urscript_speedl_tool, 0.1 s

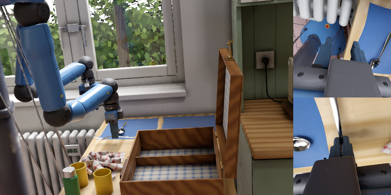R -199 620 1555, 0 100 0, -10 0 -100, 7. L -327 557 1795, 0 100 0, 99 0 -11, 42. Base. Camera 659, -3 28 96, 100 10 0

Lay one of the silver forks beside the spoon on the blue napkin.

speedl(in_tool([0.004, -0.068, -0.061, 0.01, 0.00, -0.57]), a=5) # right
rq_move(254) # right
speedl(in_tool([0.000, 0.000, 0.000, 0.00, 0.00, 0.00]), a=5) # left
rq_move(141) # left
set_base([0.000, 0.000, 0.00])
